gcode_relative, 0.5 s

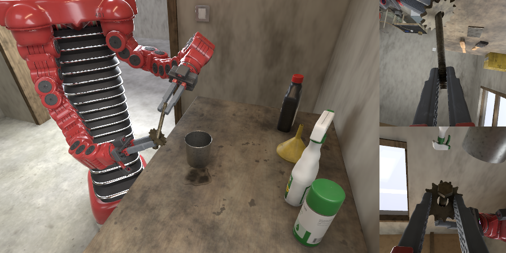R 724 127 1032, 52 75 41, -79 61 -11, 32. L 736 166 1140, 53 -73 -44, 71 66 -25, 10. Camera 1273 3 1462, -75 33 -57, 42 91 -2

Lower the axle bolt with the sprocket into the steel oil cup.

T1 G91 G1 X-4.6 Y-6.0 Z-3.9 A0.0 B0.0 C0.0 S32.1
T2 G91 G1 X1.3 Y6.2 Z20.0 A0.0 B0.0 C0.0 S0.2
